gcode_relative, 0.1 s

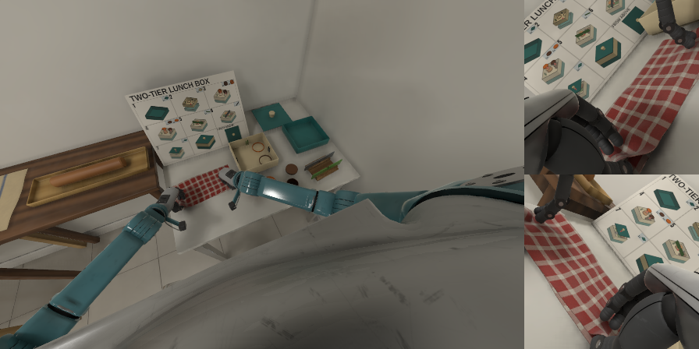R 469 -28 780, 18 7 -98, 90 38 19, 19, tips 15 30 124, 21 63 125, 4 64 125. L 465 166 781, 18 -5 -98, -94 30 -19, 19, tips 15 -30 124, 21 -63 125, 4 -64 125. Base. Head -23 59. Camera 105 -26 1428, 47 -20 -86, -39 -92 0

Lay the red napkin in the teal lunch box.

T1 G91 G1 X-8.0 Y-0.2 Z0.4 A0.0 B0.0 C0.0 S18.0
T2 G91 G1 X-7.1 Y-0.8 Z0.4 A0.0 B0.0 C0.0 S18.5
